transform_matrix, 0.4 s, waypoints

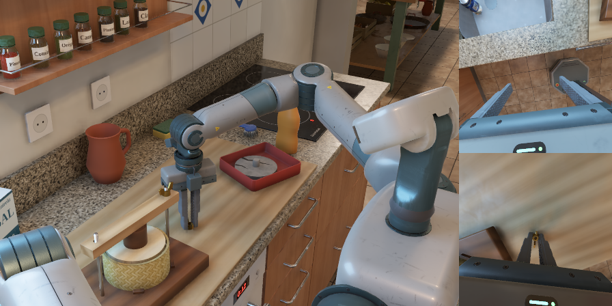R 607 -219 939, 0 0 -100, -56 -83 0, 16. L 329 475 1152, 0 0 -100, 0 -100 0, 128. Base. Camera -48 758 1779, 43 -77 -48, -87 -50 2
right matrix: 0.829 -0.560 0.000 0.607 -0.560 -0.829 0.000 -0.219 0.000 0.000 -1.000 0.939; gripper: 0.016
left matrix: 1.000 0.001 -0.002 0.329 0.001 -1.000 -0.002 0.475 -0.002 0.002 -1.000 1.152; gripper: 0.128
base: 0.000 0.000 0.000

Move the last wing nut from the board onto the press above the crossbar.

right matrix: 0.751 -0.660 -0.002 0.607 -0.660 -0.751 0.000 -0.213 -0.002 0.001 -1.000 1.013; gripper: 0.001
left matrix: 1.000 0.001 -0.001 0.329 0.001 -1.000 -0.001 0.475 -0.001 0.001 -1.000 1.152
